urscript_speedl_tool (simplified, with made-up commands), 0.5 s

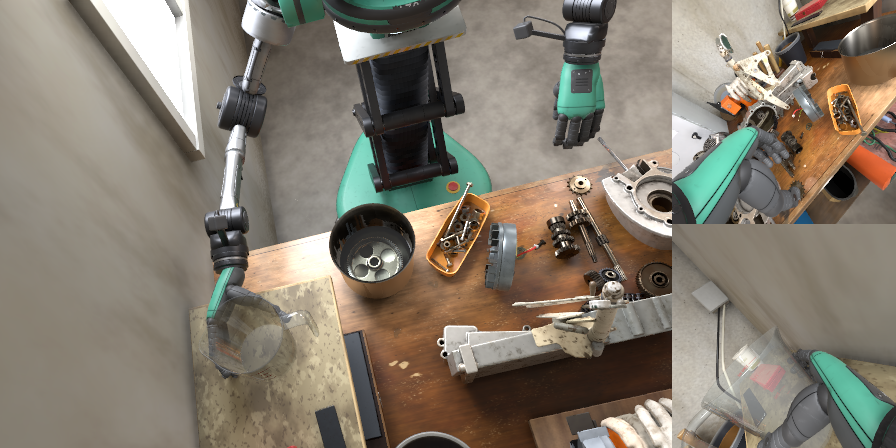R -259 862 190, 69 19 -70, -71 -3 -71, 96, tips 16 -14 122, 21 114 119, 4 105 126, -12 104 123, -28 101 104. L 288 918 593, 0 100 1, 8 -1 100, 42, tips 15 -18 124, 20 -75 126, 4 -76 125, -12 -76 122, -28 -78 109. Camera 1107, -14 90 41, 99 15 0

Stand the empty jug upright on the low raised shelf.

right: speedl(in_tool([-0.011, 0.001, 0.003, 0.00, 0.00, 0.00]), a=5)
right: rq_move(8)
right: set_thumb([0.000, 0.000, 0.000])
right: set_index([0.003, 0.001, 0.000])
right: set_middle([0.000, 0.000, 0.000])
right: set_ring([0.001, 0.001, -0.002])
right: set_little([0.000, 0.000, 0.000])
left: speedl(in_tool([0.000, 0.000, 0.000, 0.00, 0.00, 0.00]), a=5)
left: rq_move(142)
left: set_thumb([0.000, 0.000, 0.000])
left: set_index([0.000, 0.000, 0.000])
left: set_middle([0.000, 0.000, 0.000])
left: set_ring([0.000, 0.000, 0.000])
left: set_little([0.000, 0.000, 0.000])
